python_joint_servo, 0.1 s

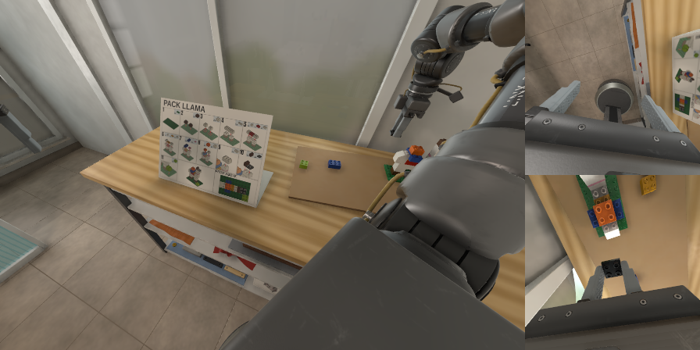R joints 2 130 -39 79 -62 46 47, 246 -766 184, 0 0 -100, -47 88 0, 31. L joints 135 -5 -147 51 -82 70 126, 608 169 302, 0 0 -100, 0 -100 0, 110. Torso joints 607. Base. Head -39 43. Camera 114 -53 488, 57 -46 -68, -63 -78 0
right.servo_j([0.037, 2.265, -0.687, 1.377, -1.078, 0.798, 0.826])
right.gripper.move(0.031)
left.servo_j([2.352, -0.080, -2.557, 0.892, -1.433, 1.215, 2.199])
left.gripper.move(0.110)
torso.move(0.607)
base.move(0.000, 0.000, 0.000)
head.move(-0.683, 0.750)

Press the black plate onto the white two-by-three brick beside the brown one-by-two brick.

right.servo_j([0.056, 2.304, -0.817, 1.283, -1.079, 0.900, 0.661])
right.gripper.move(0.000)
left.servo_j([2.352, -0.081, -2.559, 0.891, -1.432, 1.217, 2.199])
head.move(-0.680, 0.750)
